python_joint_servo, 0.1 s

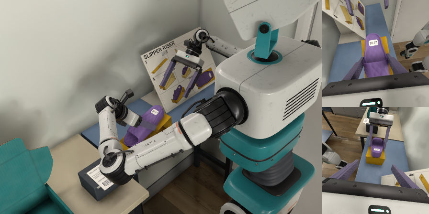R joints 50 22 -37 88 -97 88 -49, 496 -10 167, -6 71 -71, 100 8 0, 126. L joints 44 52 -48 92 -79 70 -63, 485 168 86, 6 -68 -73, -100 -7 -2, 83. Torso joints 401. Base. Camera -398 766 964, 63 -49 -60, -65 -76 -6
right.servo_j([0.870, 0.386, -0.643, 1.535, -1.686, 1.544, -0.851])
right.gripper.move(0.126)
left.servo_j([0.764, 0.908, -0.845, 1.613, -1.387, 1.213, -1.096])
left.gripper.move(0.083)
torso.move(0.401)
base.move(0.000, 0.000, 0.000)

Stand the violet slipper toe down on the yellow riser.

left.servo_j([0.763, 0.911, -0.845, 1.619, -1.390, 1.209, -1.094])
left.gripper.move(0.082)
